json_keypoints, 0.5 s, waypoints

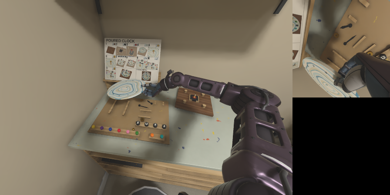R 578 -150 202, 53 84 6, 4 5 -100, 0, tips 13 31 104, 16 44 104, 4 43 104, -10 43 102, -22 44 91. Base. Head -18 41. Camera 132 -28 530, 72 -23 -66, -30 -95 0
{"arm": {"points": [514.3, -251.6, 194.5, 577.8, -150.7, 211.8, 578.6, -149.8, 191.4], "thumb": [12.9, 30.6, 104.0], "index": [16.4, 43.7, 104.4], "middle": [4.1, 43.4, 104.5], "ring": [-10.2, 43.1, 101.6], "little": [-22.3, 43.9, 91.4]}, "base": [0.0, 0.0, 0.000], "head": [-0.307, 0.719]}

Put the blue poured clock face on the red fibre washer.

{"arm": {"points": [469.1, -369.3, 210.2, 532.1, -268.2, 227.9, 532.9, -267.2, 208.0], "thumb": [16.6, 62.0, 86.9], "index": [16.5, 28.7, 97.0], "middle": [3.7, 35.3, 100.3], "ring": [-10.2, 41.0, 100.4], "little": [-21.6, 44.4, 90.6]}, "base": [-0.1, 0.0, 0.000], "head": [-0.304, 0.719]}
